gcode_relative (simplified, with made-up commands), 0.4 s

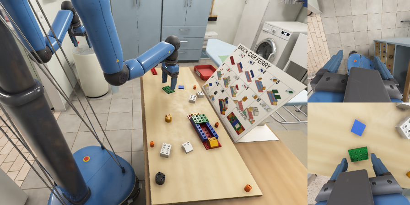R 434 -327 53, 0 0 -100, -49 -87 0, 73. L 412 304 160, 21 6 -98, 34 -94 2, 94. Base. Camera -294 -650 531, 69 39 -61, 51 -86 2

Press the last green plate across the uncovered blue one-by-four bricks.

T1 G91 G1 X1.2 Y-1.3 Z-20.5 A0.0 B0.0 C0.0 S78.6
